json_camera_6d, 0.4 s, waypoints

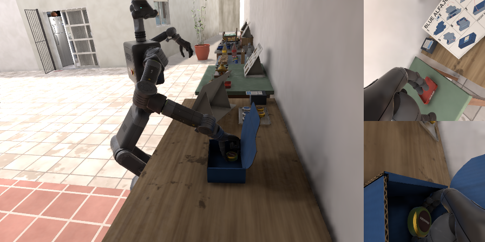R 240 166 1126, 29 94 15, 78 -33 54, 55, tips 15 12 124, 23 83 125, 6 81 125, -10 43 56, -22 42 51. L 41 -531 1903, 22 77 60, -85 -15 51, 44, tips 15 -17 124, 23 -76 125, 6 -76 125, -10 -40 67, -21 -39 59. Base. Camera 664, -8 -90 -42
{"right": {"position": [0.240, 0.166, 1.126], "rotation": [-0.558, 0.041, 0.829, 0.777, -0.325, 0.539], "gripper": 0.055, "thumb": [0.015, 0.012, 0.124], "index": [0.023, 0.083, 0.125], "middle": [0.006, 0.081, 0.125], "ring": [-0.010, 0.043, 0.056], "little": [-0.022, 0.042, 0.051]}, "left": {"position": [0.041, -0.531, 1.903], "rotation": [-0.485, 0.621, -0.616, -0.846, -0.154, 0.511], "gripper": 0.044, "thumb": [0.015, -0.017, 0.124], "index": [0.023, -0.076, 0.125], "middle": [0.006, -0.076, 0.125], "ring": [-0.010, -0.040, 0.067], "little": [-0.021, -0.039, 0.059]}, "base": [0.000, 0.000, 0.000]}

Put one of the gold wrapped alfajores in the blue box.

{"right": {"position": [0.240, 0.165, 1.126], "rotation": [-0.558, 0.041, 0.829, 0.777, -0.325, 0.539], "gripper": 0.063, "thumb": [0.015, 0.008, 0.124], "index": [0.023, 0.085, 0.125], "middle": [0.006, 0.087, 0.125], "ring": [-0.010, 0.040, 0.062], "little": [-0.022, 0.040, 0.057]}, "left": {"position": [0.041, -0.531, 1.903], "rotation": [-0.485, 0.619, -0.617, -0.846, -0.153, 0.511], "gripper": 0.043, "thumb": [0.015, -0.018, 0.124], "index": [0.023, -0.076, 0.125], "middle": [0.006, -0.076, 0.125], "ring": [-0.010, -0.040, 0.067], "little": [-0.021, -0.039, 0.059]}, "base": [0.001, 0.000, 0.000]}
